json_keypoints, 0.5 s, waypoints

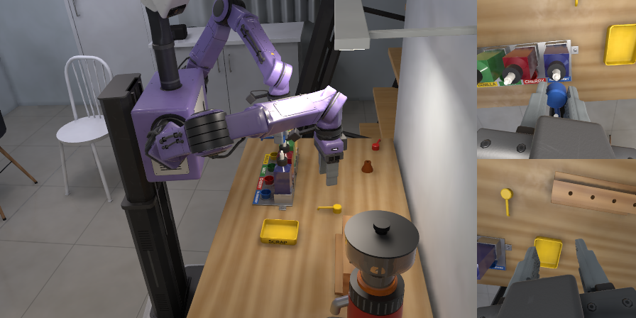R 500 -261 231, 0 0 -100, 20 -98 0, 50. L 379 -46 240, 0 0 -100, -39 -92 0, 26. Base. Camera 370 -1279 905, -9 86 -51, 99 5 -10
{"right": {"points": [500.0, -261.3, 351.4, 492.5, -226.6, 231.6, 506.7, -295.3, 231.3]}, "left": {"points": [379.8, -45.9, 360.5, 370.2, -67.0, 240.5, 388.5, -24.3, 240.5]}, "base": [0.0, 0.0, 0.000]}

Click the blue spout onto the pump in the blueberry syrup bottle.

{"right": {"points": [500.3, -261.2, 351.4, 492.8, -226.4, 231.6, 507.0, -295.2, 231.3]}, "left": {"points": [378.6, -46.4, 329.9, 375.7, -55.2, 209.8, 383.8, -36.5, 210.0]}, "base": [0.2, 0.0, 0.000]}
